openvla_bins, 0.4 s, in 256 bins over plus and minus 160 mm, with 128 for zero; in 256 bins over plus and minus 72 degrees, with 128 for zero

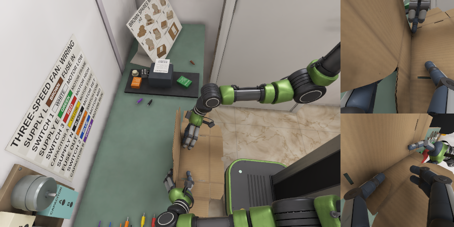R 68 127 850, -36 93 11, 11 16 -98, 52, tips 0 -35 145, 12 34 146, -12 34 146. L 15 237 793, -20 -55 81, 90 22 38, 53, tips 0 68 144, 12 -1 143, -12 -3 143. Base. Camera 1706, -4 -52 -85

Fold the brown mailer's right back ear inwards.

162 87 146 126 113 120 106 128 128 128 128 128 128 128 128 128 128 128 128 128 128 128 141 128 128 128 128 128 128 128 128 128 128 128 128
